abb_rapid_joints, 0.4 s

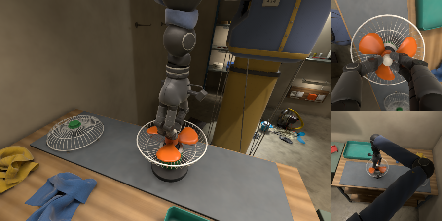R joints 92 42 -106 98 -75 0 157, 772 -267 185, -1 1 -100, 98 -20 -2, 18, tips 0 -20 176, 15 17 177, -15 23 178. Torso joints 869. Base. Camera 1147 -139 490, -79 -34 -51, -41 91 4
MoveAbsJ [91.6,42.3,-105.8,98.3,-75.3,-0.3,157.4], vmax, fine, tool0;
g_MoveTo 17.6;
Set_thumb [0.0,-20.4,175.6];
Set_index [15.2,16.6,177.2];
Set_middle [-15.2,22.9,178.1];
Set_torso [869.1];
Set_base [0.0,0.0,0.0];

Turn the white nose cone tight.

MoveAbsJ [91.6,42.4,-105.9,98.5,-75.2,-0.6,157.4], vmax, fine, tool0;
g_MoveTo 26.5;
Set_thumb [0.0,-25.6,175.6];
Set_index [15.2,21.8,177.3];
Set_middle [-15.2,27.9,178.3];
